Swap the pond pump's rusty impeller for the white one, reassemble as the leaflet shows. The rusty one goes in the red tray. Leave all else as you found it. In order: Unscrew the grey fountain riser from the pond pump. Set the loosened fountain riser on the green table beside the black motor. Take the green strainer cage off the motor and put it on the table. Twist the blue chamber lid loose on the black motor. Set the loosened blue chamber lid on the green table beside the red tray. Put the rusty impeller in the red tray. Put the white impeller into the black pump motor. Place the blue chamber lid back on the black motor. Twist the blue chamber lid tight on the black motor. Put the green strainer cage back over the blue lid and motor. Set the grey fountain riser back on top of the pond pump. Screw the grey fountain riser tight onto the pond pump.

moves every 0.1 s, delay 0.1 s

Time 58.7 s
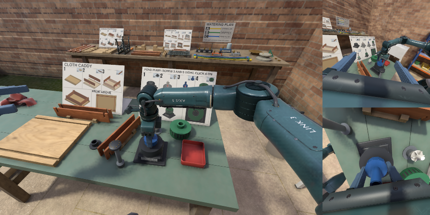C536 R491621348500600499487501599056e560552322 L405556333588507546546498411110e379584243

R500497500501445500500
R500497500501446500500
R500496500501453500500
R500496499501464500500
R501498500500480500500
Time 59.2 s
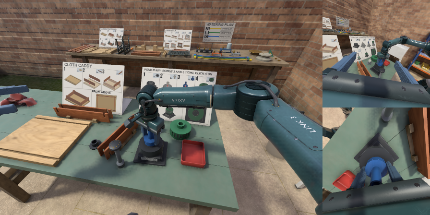C536 R491620348500600500414500551056e560552323 L405556333588507546546498411110e379584243

R500500500499493500500
hold
hold
R500494500
R500488500
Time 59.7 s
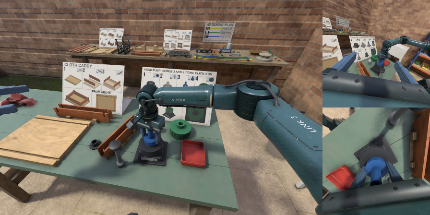C536 R491619348500600499411501545056e560552323 L405556333588507546546498411110e379584243

R500485500e502489500
R500486500500501500500
R501483499500505500500
R504482496500510500500
R511486488500514500500
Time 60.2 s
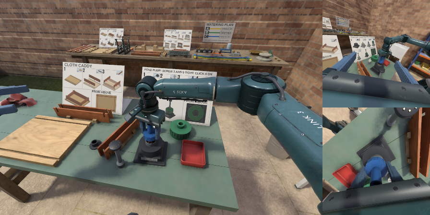C536 R491610347500600500415500552056e561546323 L405556333588507546546498411110e379584243

R517493480500517500500
R520502475500518500500
R521509474500518500500
R521513474499519500500
R522513475499519500500
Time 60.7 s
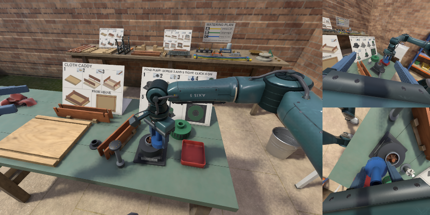C536 R502611334500600500437500578056e575546321 L405556333588507546546498411110e379584243

R521515476500518500500
R519518476500518500500
R517522479499519500500e514507495
R515526482499519500500
R512529486500518500500
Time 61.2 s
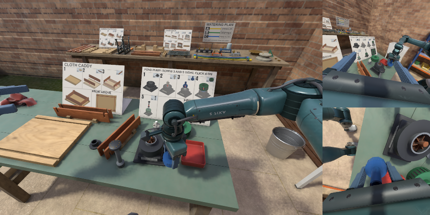C536 R511620323500600500465500594056e584548318 L405556333588507546546498411110e379583243

R509531490500518500500
R505531494500517500500
R502528497500514500500
R501523499500508500500
R500518500
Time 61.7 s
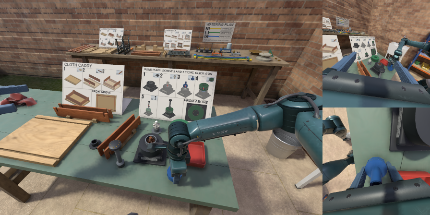C536 R515638319500600499495501600056e586559316 L405556333588507546546498411110e379584243

R500510500
R500504500
hold
hold
R500504500500500500521
hold
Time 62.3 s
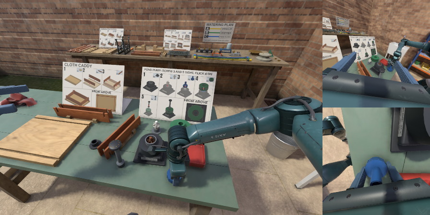C536 R515639319500600499495501600057e585560317 L405556333588507546547498411110e378584243

hold
hold
hold
hold
R500496500500502500500
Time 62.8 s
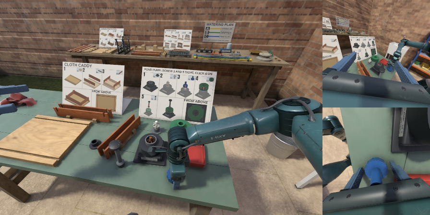C536 R515640319500600499495501600077e585560316 L405556333588507546546498411110e378584243

R500489500500505502500
R499480500501509504500
R498472500501513505500
R498467501500516506500
R498464501501517507500e516484494
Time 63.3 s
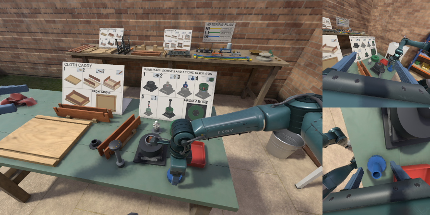C536 R514628319493600501515500599077e591556315 L405556333588507546546498411110e379584243

R497463503502518507460e512482495
R493465507502518507460
R488470513502517507460
R483475520502517506467
R479481525503517506500
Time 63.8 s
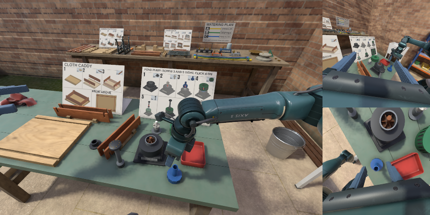C536 R509611325482598510547500588047e593549314 L405556333588507546546498411110e378584243

R477486528504518506500
R477489528505518506500
R476489529505518505500
R477493528505517505500
R479498527505516505500
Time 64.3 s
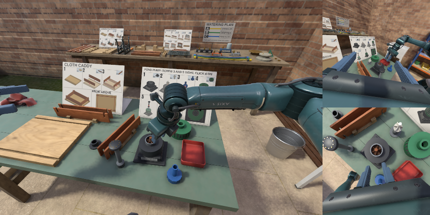C536 R496604341478594525574500567032e583548318 L405556333588507546547498411110e379584243

R485504521505514504500
R492510511504510502500e490504503
R497510504502506501500e497503501
R500505501501503501500e500502500
Re500499500
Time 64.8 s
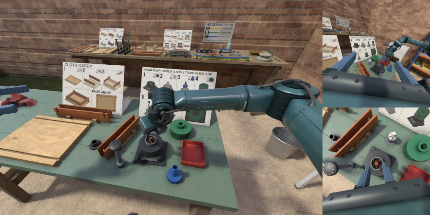C536 R492608347479592533584500554032e578550320 L405556333588507546547498412110e379584243

hold
hold
R498507502
R497514504
R497518504
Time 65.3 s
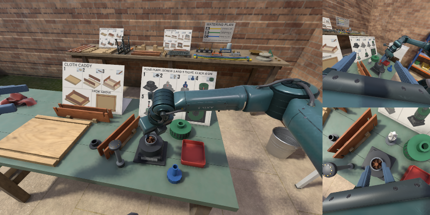C536 R491611347479592533584500554032e577551320 L405556333588507546546498411110e378583243

R497517504
R498515503
R499512501
hold
R500502500
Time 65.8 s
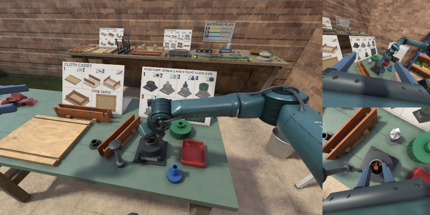C536 R490617349478592533584500554032e575555320 L405556333588507546546498411110e378583243

R500500500500500500468
hold
hold
R500500500
hold
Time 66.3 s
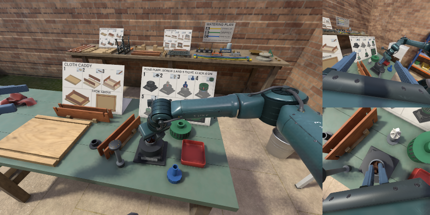C536 R490617349478592533584500554012e575555320 L405556333588507546546498411110e378583243

hold
hold
hold
R500489500
R500477500
R500468500
